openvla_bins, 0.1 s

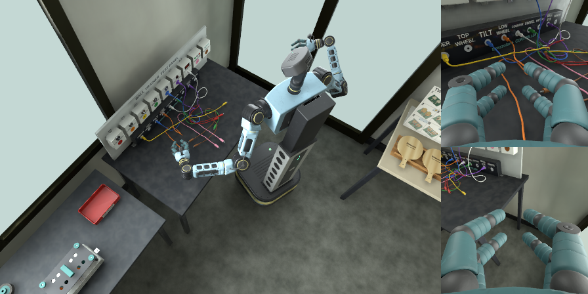R 480 -640 1997, -91 9 40, 11 -88 45, 22, tips 19 -19 131, 19 19 131, -19 19 131, -19 -19 131. L -248 -16 1826, -29 -70 65, 95 -25 16, 22, tips 19 19 131, 19 -19 131, -19 -19 131, -19 19 131. Base. Camera 1731, 3 -45 -89

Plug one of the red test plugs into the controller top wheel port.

128 128 128 128 128 128 51 128 128 128 128 128 128 128 128 128 128 128 128 136 120 133 127 135 142 52 128 128 128 128 128 128 128 128 128 128 128 128 128 128 128
